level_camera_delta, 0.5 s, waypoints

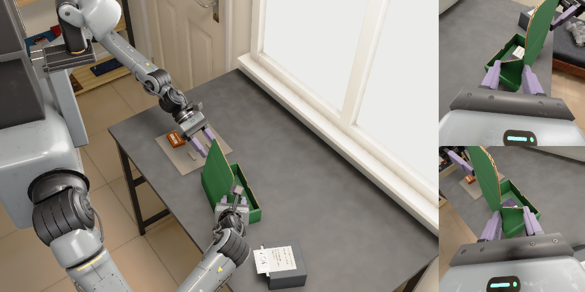R 29 1172 846, 8 53 84, 100 0 -10, 46. L -47 1172 1061, 61 53 -60, -70 0 -71, 46. Base. Camera 2111, -1 74 68, 100 1 0

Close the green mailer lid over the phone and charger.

R497504519498500506499 L510503483498501506499 B500500500
